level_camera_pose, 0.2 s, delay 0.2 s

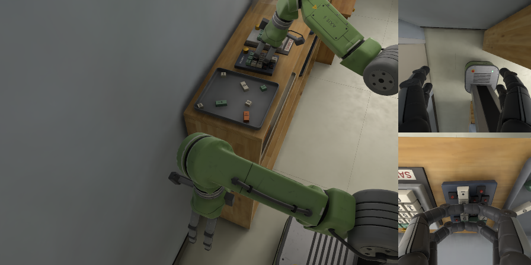R 144 717 794, -29 95 14, -41 1 -91, 0, tips 18 -7 125, 18 6 125, -18 6 128, -18 -6 128. L -31 686 245, 0 100 0, 43 0 90, 126, tips 18 74 147, 18 -74 147, -18 -74 147, -18 74 147. Base. Camera 749, -8 82 56, 100 9 0
R536679449471595514459501409000t500500500i500500500m500500500r500500500 L492671311500600500543500590126t500500500i500500500m500500500r500500500 B500500500

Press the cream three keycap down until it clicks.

R536679448471595513459500409000t500502502i500496502m500496498r500504498 L492672312500600500543500590126
